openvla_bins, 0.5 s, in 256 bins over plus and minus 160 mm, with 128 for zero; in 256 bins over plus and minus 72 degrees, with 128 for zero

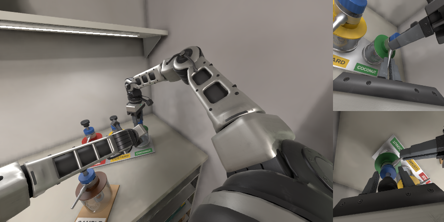R -152 60 609, 0 88 48, -22 47 -86, 53. L -133 113 568, 7 7 99, 80 -60 -2, 6. Base. Head -48 29. Camera 1369, 0 -88 -48

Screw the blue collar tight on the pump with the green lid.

128 128 128 128 38 79 124 128 128 128 128 128 128 0 128 128 128 128 128
